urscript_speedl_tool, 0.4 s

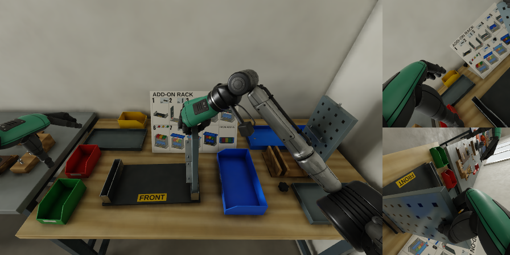R 8 343 402, -4 90 44, -98 5 -19, 11, tips 14 32 124, 18 59 125, 3 57 125, -13 55 122, -27 54 108. L -344 319 323, 11 92 36, -29 38 -88, 96, tips 15 12 123, 21 -106 124, 4 -106 125, -13 -107 122, -28 -104 102. Base. Head 0 38. Camera 633, 0 63 77, 100 0 0

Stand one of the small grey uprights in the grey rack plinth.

speedl(in_tool([-0.004, 0.000, -0.010, 0.00, -0.01, 0.00]), a=5) # right
rq_move(255) # right
set_thumb([0.000, 0.000, 0.000]) # right
set_index([0.000, 0.000, 0.000]) # right
set_middle([0.000, 0.000, 0.000]) # right
set_ring([0.000, 0.000, 0.000]) # right
set_little([0.000, 0.000, 0.000]) # right
speedl(in_tool([0.000, 0.000, 0.000, 0.00, 0.00, 0.00]), a=5) # left
rq_move(0) # left
set_thumb([0.000, 0.000, 0.000]) # left
set_index([0.000, 0.000, 0.000]) # left
set_middle([0.000, 0.000, 0.000]) # left
set_ring([0.000, 0.000, 0.000]) # left
set_little([0.000, 0.000, 0.000]) # left
set_base([0.000, 0.000, 0.000])
set_head([0.00, 0.00])
